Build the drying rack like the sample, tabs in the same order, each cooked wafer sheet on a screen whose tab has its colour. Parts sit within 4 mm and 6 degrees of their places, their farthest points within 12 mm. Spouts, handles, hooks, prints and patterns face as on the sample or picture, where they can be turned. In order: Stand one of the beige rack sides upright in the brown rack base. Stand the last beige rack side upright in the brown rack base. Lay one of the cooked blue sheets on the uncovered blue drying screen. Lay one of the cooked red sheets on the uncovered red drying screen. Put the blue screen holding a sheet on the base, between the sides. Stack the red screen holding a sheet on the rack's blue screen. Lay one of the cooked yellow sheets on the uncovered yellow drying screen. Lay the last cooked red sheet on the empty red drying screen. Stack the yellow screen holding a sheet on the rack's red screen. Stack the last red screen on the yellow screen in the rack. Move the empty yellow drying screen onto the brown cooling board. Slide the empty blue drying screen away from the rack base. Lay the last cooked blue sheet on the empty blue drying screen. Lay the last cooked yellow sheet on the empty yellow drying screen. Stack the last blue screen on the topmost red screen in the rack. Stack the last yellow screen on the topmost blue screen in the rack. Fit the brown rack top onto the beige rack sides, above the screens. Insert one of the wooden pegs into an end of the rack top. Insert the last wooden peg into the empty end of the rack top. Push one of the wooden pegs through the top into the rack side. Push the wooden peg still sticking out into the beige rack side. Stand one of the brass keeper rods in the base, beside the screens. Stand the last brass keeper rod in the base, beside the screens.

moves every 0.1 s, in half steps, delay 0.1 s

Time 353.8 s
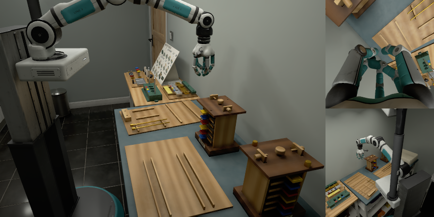C526 R547586535503600504475497597021t500482646i519494647m490487617r488516647l483494647e448493520

B486545501
B488540501
B490536500
B491530500
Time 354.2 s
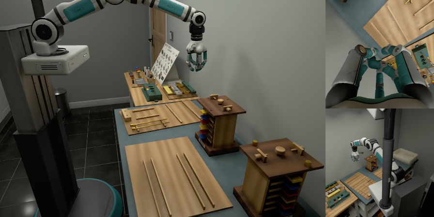C526 R541586555503600503475497597021t500482646i519494647m490487617r488516647l483494647e442493540

B492524500
B495518500
B497512500
hold
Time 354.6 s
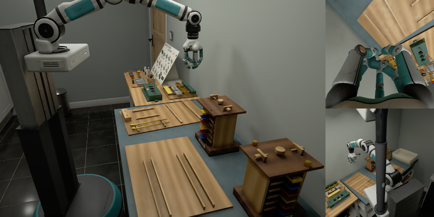C526 R538586566503600503475497597021t500482646i519494647m490487617r488516647l483494647e440493551

hold
hold
hold
hold
